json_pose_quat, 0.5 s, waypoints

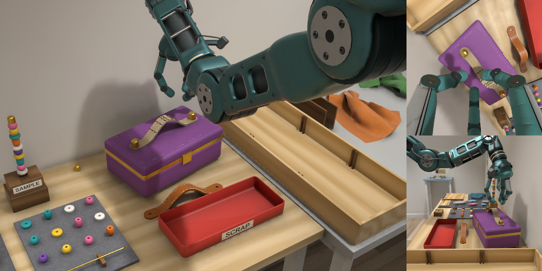R 574 -271 189, 0 1 -100, -22 98 1, 28, tips 0 -22 152, 19 11 153, -19 11 152. Base. Camera -95 508 754, 51 -66 -56, -78 -63 3
{"arm": {"position": [0.574, -0.271, 0.189], "rotation": [0.002, 0.111, -0.994, -0.003], "gripper": 0.028, "thumb": [0.000, -0.022, 0.152], "index": [0.019, 0.011, 0.153], "middle": [-0.019, 0.011, 0.152]}, "base": [0.000, 0.000, 0.000]}

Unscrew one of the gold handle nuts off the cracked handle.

{"arm": {"position": [0.572, -0.292, 0.164], "rotation": [-0.001, 0.099, -0.995, -0.001], "gripper": 0.027, "middle": [-0.019, 0.011, 0.153]}, "base": [0.000, 0.000, 0.001]}
